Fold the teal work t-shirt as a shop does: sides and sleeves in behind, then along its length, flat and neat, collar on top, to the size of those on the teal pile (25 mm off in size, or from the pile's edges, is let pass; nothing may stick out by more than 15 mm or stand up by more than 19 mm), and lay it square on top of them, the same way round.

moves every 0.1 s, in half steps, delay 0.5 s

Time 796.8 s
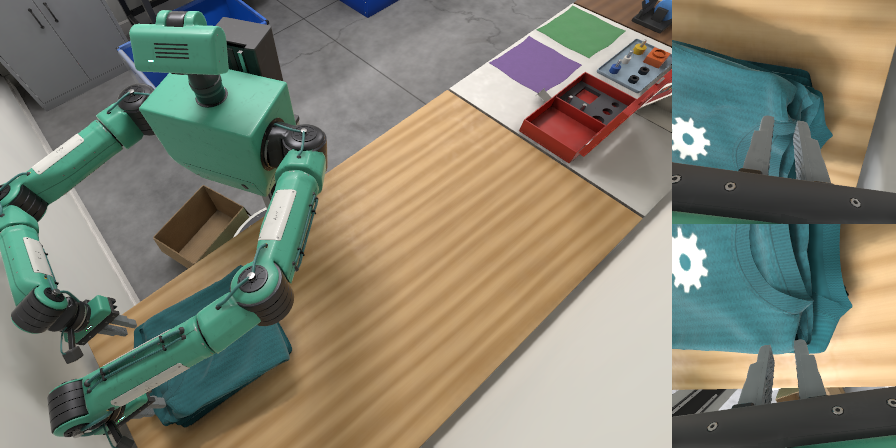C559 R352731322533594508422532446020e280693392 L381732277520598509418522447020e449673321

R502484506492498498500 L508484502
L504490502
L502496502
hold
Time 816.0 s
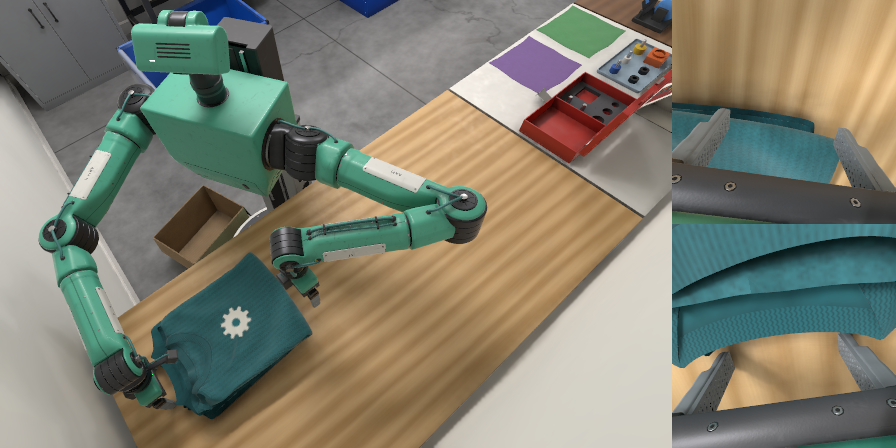C559 R364766293500600501563501423100e316703372 L458738346501600500563500422100e548683365

L498504502
L498512504
L496518504
L494524504
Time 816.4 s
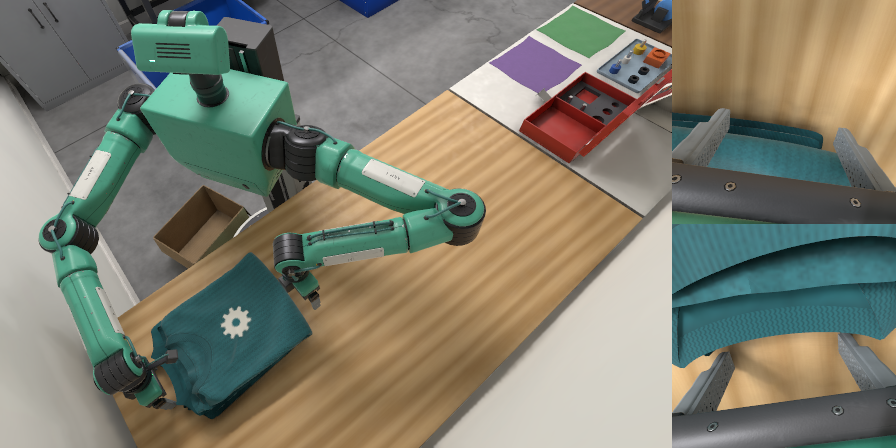C559 R364766293500600501563501423100e316703372 L458745347500600500563500422100e548685365

L492532502
L490536501e487496481
L488536501
L490536503
L490538501
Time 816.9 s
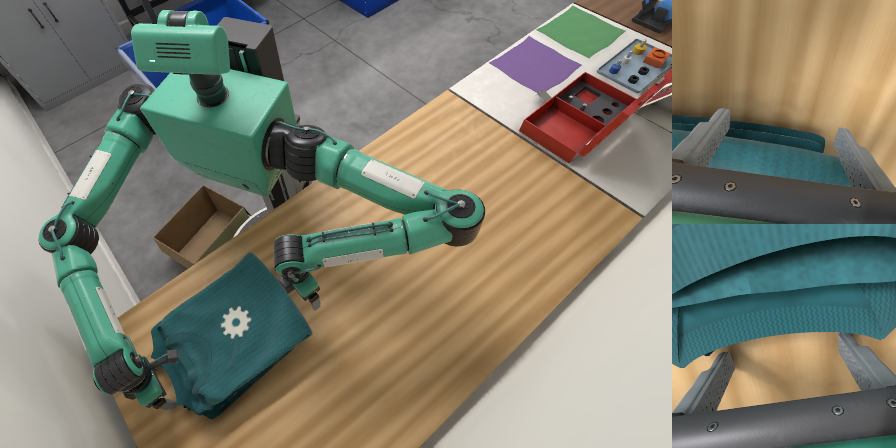C559 R364766293500600501563501423100e316703372 L457747347500600500563500422100e548685364

L488536499
L488532499
L490528499
L492520500
